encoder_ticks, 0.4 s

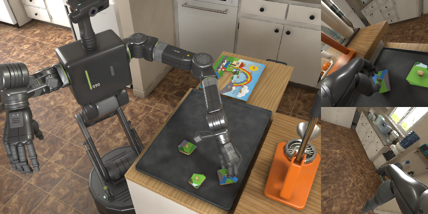R joints 124 46 -79 74 -106 104 -136, 531 -351 459, 0 0 -100, 92 -39 0, 96, tips 15 -12 123, 21 106 124, 4 106 125, -13 107 122, -28 104 102. L joints 83 36 -91 65 66 -48 34, 670 248 49, 0 0 -100, -100 8 0, 27, tips 15 -26 124, 24 -68 125, 6 -68 126, -10 -40 66, -22 -39 60. Torso joints 296. Base. Camera 1195 -278 1102, -66 32 -68, 51 86 -8
3461,2573,1144,2894,837,3230,501,96,15,-12,123,21,106,124,4,106,125,-13,107,122,-28,104,102,2992,2458,1016,2786,2798,1497,2431,27,15,-26,124,24,-68,125,6,-68,126,-10,-40,66,-22,-39,60,296,0,0,2048

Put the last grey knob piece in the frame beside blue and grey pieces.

3461,2573,1144,2894,837,3230,501,96,15,-12,123,21,106,124,4,106,125,-13,107,122,-28,104,102,2986,2457,1016,2782,2795,1503,2431,19,15,-30,124,24,-64,125,6,-63,125,-10,-40,66,-21,-39,60,296,0,0,2048
